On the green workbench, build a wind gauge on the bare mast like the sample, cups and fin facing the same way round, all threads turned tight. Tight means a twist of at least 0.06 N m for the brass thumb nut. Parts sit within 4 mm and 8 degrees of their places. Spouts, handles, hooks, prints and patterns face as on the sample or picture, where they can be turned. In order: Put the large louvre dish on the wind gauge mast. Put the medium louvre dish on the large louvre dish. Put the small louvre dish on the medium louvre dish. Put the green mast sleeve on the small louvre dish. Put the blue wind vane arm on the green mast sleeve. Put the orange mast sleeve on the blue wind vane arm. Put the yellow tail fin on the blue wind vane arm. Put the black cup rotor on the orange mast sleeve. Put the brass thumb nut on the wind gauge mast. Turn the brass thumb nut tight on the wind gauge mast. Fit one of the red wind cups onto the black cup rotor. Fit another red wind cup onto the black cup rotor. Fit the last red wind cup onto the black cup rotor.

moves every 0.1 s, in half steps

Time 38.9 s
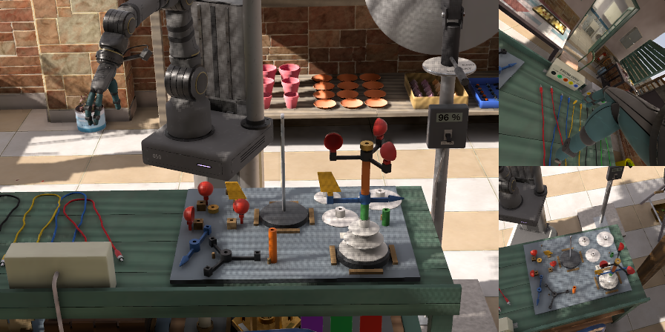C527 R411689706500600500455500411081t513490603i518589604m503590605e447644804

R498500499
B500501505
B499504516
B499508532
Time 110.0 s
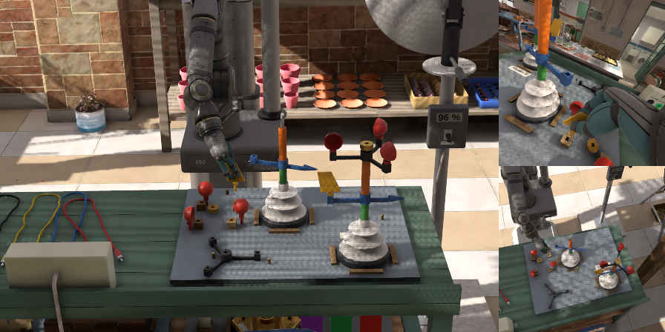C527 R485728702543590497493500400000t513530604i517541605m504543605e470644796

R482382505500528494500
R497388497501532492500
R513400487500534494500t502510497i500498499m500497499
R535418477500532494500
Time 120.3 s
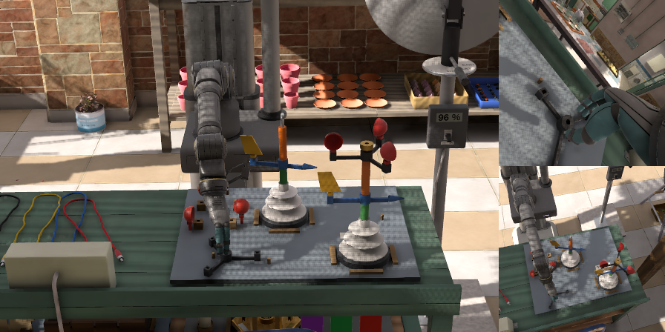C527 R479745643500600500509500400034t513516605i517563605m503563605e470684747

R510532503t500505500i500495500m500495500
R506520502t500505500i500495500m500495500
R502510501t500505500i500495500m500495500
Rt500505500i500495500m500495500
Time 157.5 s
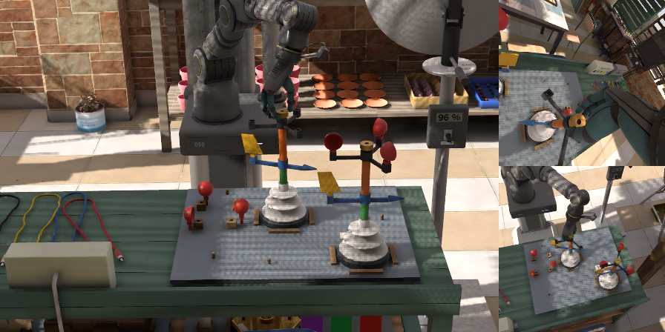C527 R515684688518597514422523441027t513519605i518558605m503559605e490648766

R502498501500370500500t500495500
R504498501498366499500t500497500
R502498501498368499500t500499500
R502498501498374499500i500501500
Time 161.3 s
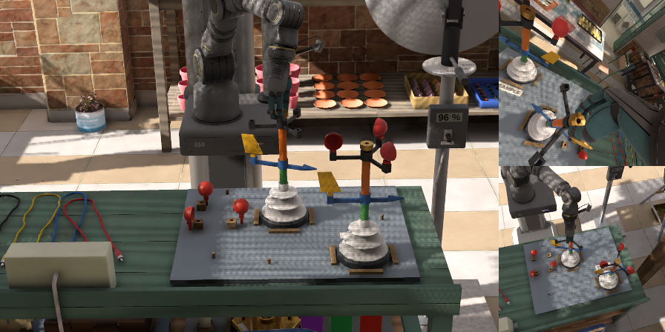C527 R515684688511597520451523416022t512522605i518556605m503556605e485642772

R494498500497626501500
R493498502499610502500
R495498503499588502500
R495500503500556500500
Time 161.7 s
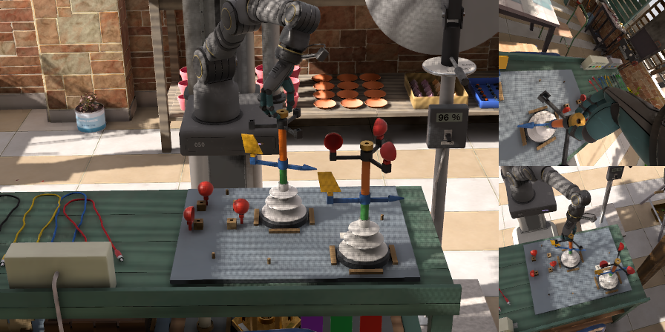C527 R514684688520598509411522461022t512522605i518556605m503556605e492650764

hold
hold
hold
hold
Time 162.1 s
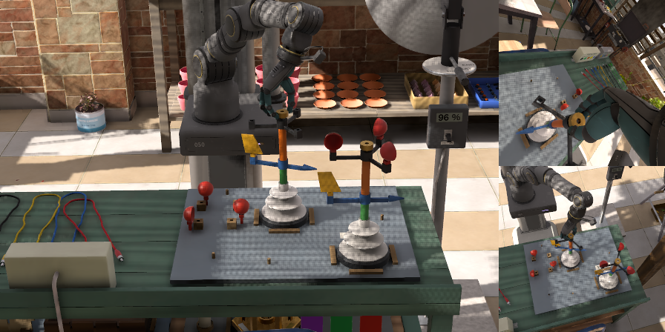C527 R514684688521598506406522473022t512522605i518556605m503556605e494653762

R498498499t503511497
hold
Rt501506499i500496499m500498500
Rt499500500i500499500m500499500
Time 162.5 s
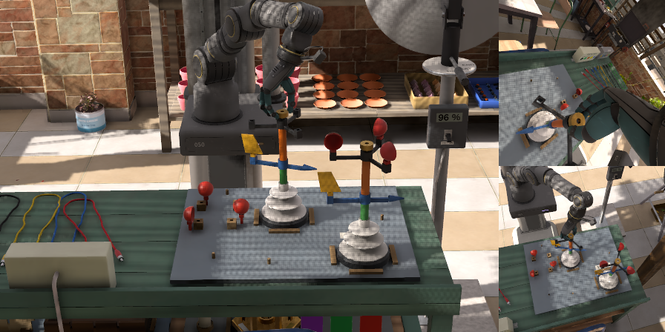C527 R514684688521597506406522473022t512521605i518556605m503556605e494654762

R498498499500490500500t499499500i500501500m500501500
R498498499500478500500t500499500i500502500m500502500
R499498497500452500500t500498500i500502500m500503500
R499500497501422498500t500497500i500503500m500503500e461448538
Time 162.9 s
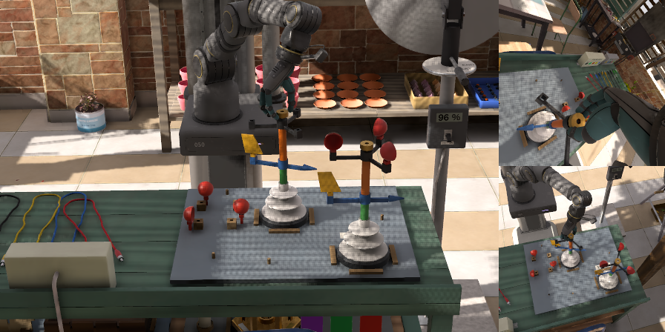C527 R514684688520598510412522458027t512519605i518559606m503559605e493651764

R501500498501394498500t500496500i500504500m500504500
R503498499501376498500
R504498501500368500500t501499500
R504498501498368499500
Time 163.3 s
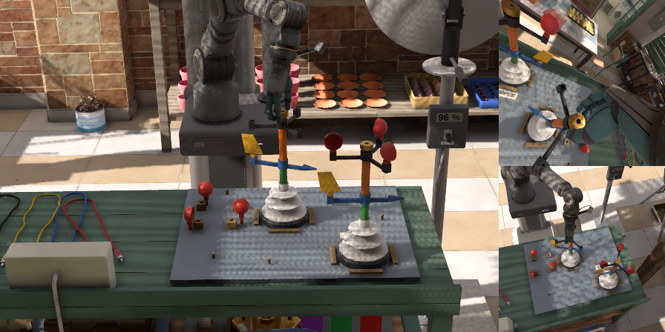C527 R515684688510597521458524413033t512516605i518562606m503562605e485642771

R504498501498372499500m501500500
R502498501498376499500
R501498503500380500500
R501498503500380500500
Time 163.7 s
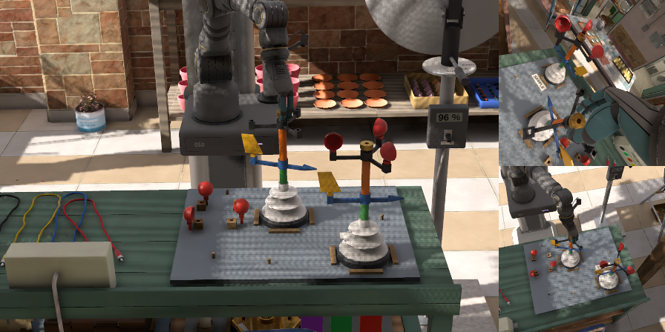C527 R515684689494597522523523406033t513517605i518562606m504562605e478639774

R499500502500380500500
R499500502501376498500
R499500504501372498500
R499498504501366498500
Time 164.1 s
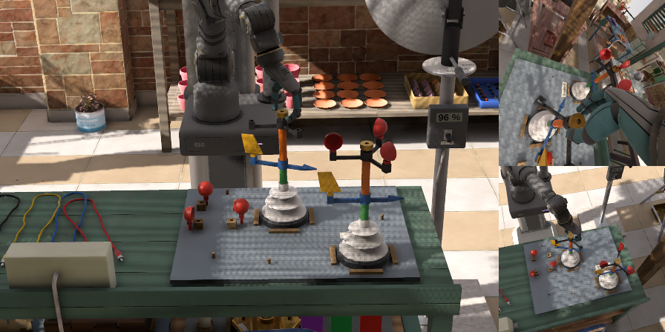C527 R515684689481597514578523443033t513517605i518562606m504562605e473643768

R497498503499372497500
R495500503499388497500
R495500503501418498500
R497500503500452500500
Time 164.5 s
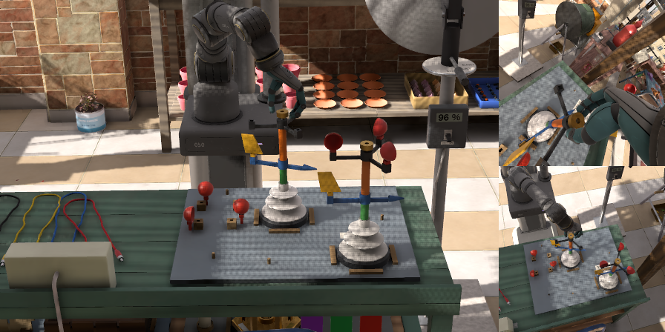C527 R515684689478598501597522496033t513517605i518562606m504562605e474652758

hold
R497500501
hold
hold
Rt500504500i500496500m500497500
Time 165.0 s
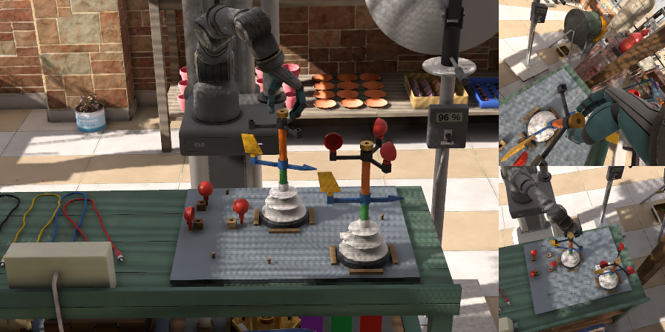C527 R515684689477597500597523502033t513517605i518562606m504562605e475654756

R498498499500502500500t500506500i500494500m500495500
R498498499500508500500i500494500m500495500
R498498499500516500500t500505500i500494500m500495500
R498500499500534500500t500500499i500499500m500495500
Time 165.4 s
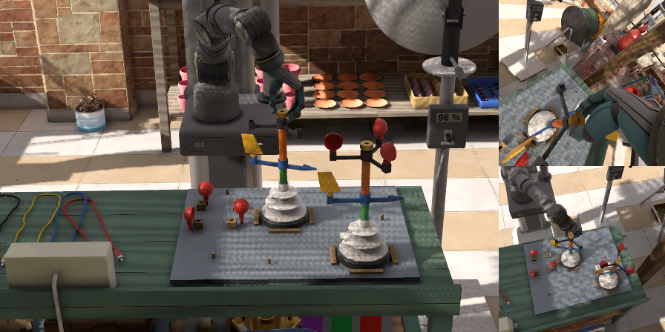C527 R515684689477597501597523497023t513521605i518557606m504557606e475654757

R499500497500554500500t500503499i500497499m500499499
R499500497500582500500t501507498i499495498m500499499
R497500495500606500500t501512498i499493498m500498499
R497498495498620499500t501511498m500497499
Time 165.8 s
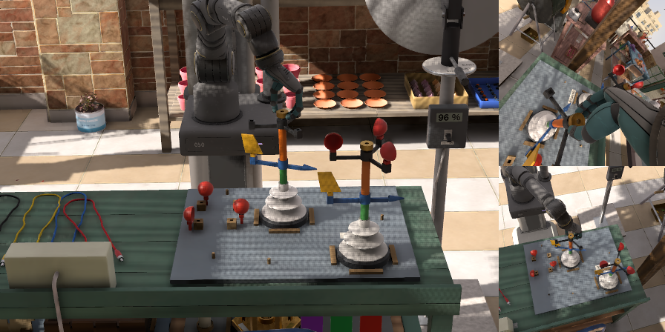C527 R515684689480597511586523454022t513522604i518556605m504557605e473647764

R497498495498624499500
R496498494498622499500t501511497i500493498
R495498496500618500500
R495498496500614500500
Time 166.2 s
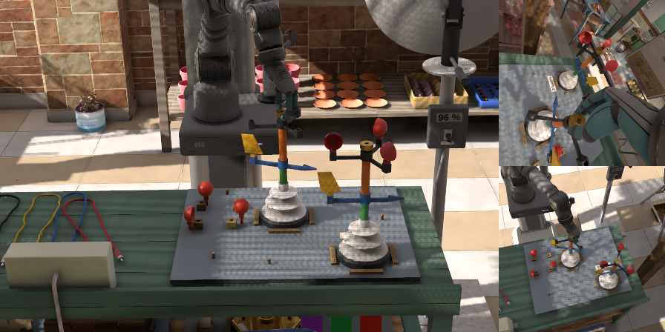C527 R515684689491597521538523410021t513522604i518556605m504557605e476640772

R495498496498614499500m500496499
R495498496498616499500
R494498498498620499500
R492498498500624500500
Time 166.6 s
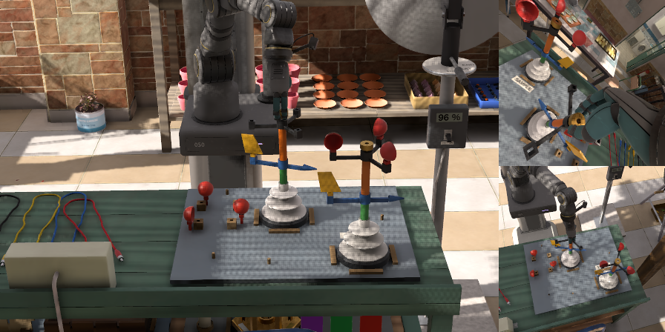C527 R515684688506597522475523406021t513522604i518556605m504556605e481640774

R492498499500628500500
R492498499500630500500
R493498502499626502500
R495498503499610502500
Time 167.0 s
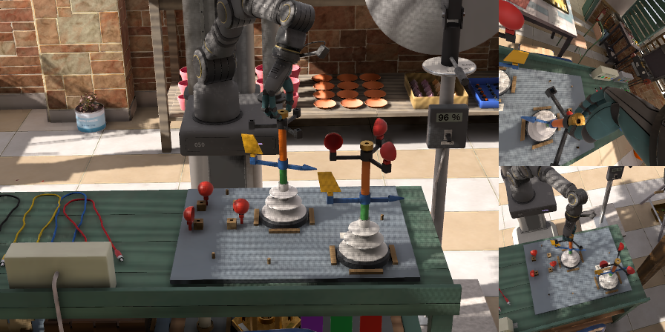C527 R515684688519597513420523445021t513522604i518555605m504556605e489646768

R495500503499588502500
R495500503500556500500
hold
R497498501500510500500
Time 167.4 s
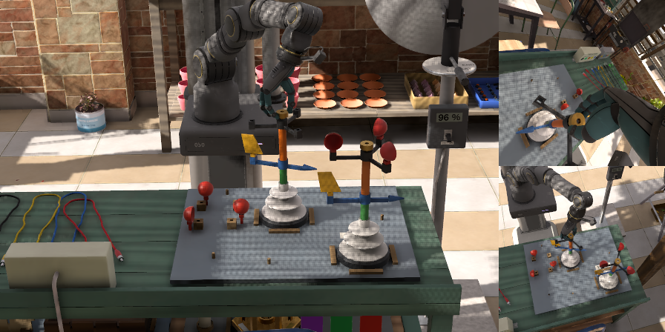C527 R514684688522597507407523473021t513522604i518555605m504556605e494653762

hold
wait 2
Rt500505499i500497499m500498499
R498498499500496500500t500499500i500499500m500499500
R498498499500484500500i500501500m500501500
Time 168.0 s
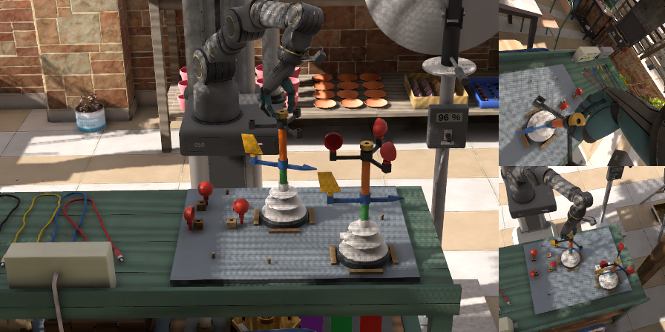C527 R514684688521598507407522472023t513521605i518556605m503557605e494654762

R498498499500466500500t500499500i500502500m500502500
R499498497501438498500t500498500i500502500m500503500e466452533
R501500498501410498500t500497500i500503500m500503500
R501498498501386498500t500496500i500503500m500504500
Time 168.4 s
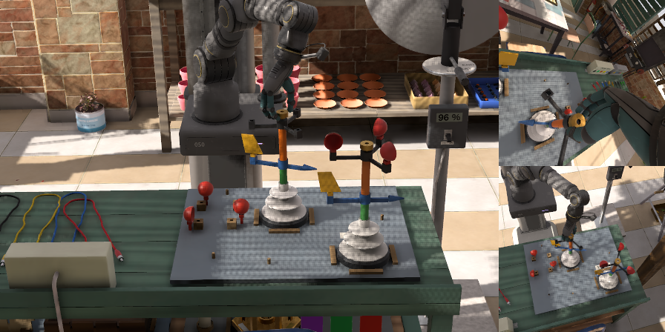C527 R515684688518597515422523441028t513518605i518559605m503560605e490648766

R503498499498372499500t500496500
R504498501498368499500t500498500i500502500
R504498501498370499500
R504498501498376499500i499501500
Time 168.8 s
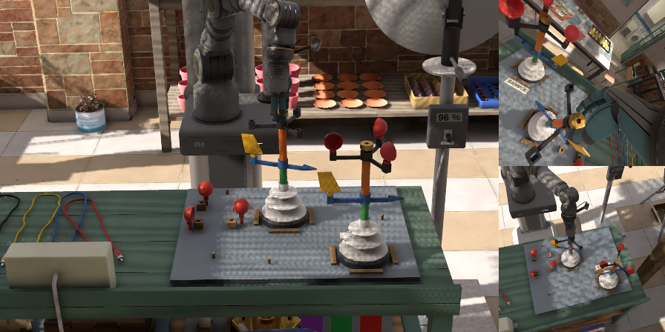C527 R515684688504597523481523405033t513516605i518561605m503562605e482640773

R502498501500380500500t499500500
R501498503500382500500
R499500502500382500500
R499500502501380498500
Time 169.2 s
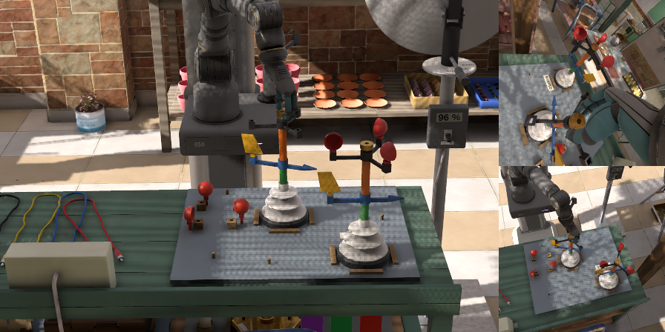C527 R515684689489597521544523413034t512516605i518562605m503562605e476640773

R499498504501376498500
R499498504501372498500
R499498504499370497500
R497500503499380497500
